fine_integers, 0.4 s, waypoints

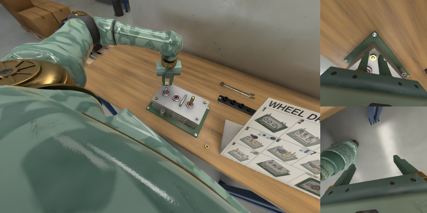R 120 -527 129, 0 -1 -100, 1 -100 1, 110. L 434 269 104, 0 0 -100, 70 -72 0, 27. Base. Head 40 60. Camera 106 43 539, 38 32 -87, 64 -77 0
12008,-52651,12946,31340,105,-16,11000,43411,26907,10401,-29075,-11791,23,2702,0,0,0,6987,10496

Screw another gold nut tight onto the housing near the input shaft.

12021,-52665,12936,31340,105,-16,11000,43382,26965,10464,-28959,-12106,50,2,1,-1,-2,6979,10494
